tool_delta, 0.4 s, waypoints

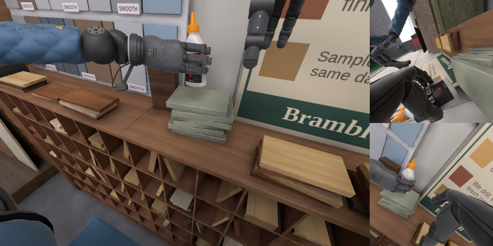R 105 54 245, 0 100 0, 43 0 90, 96, tips 17 -13 122, 29 106 124, 6 107 125, -18 107 121. L 22 137 420, 64 30 71, -76 14 63, 58, tips 17 -9 124, 27 -84 124, 6 -84 124, -16 -84 121. Camera 353, 0 63 78, 100 0 0

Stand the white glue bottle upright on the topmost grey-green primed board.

R500500500500500500500 L522485519512496520485t501481498i499510499m500506499r500502500
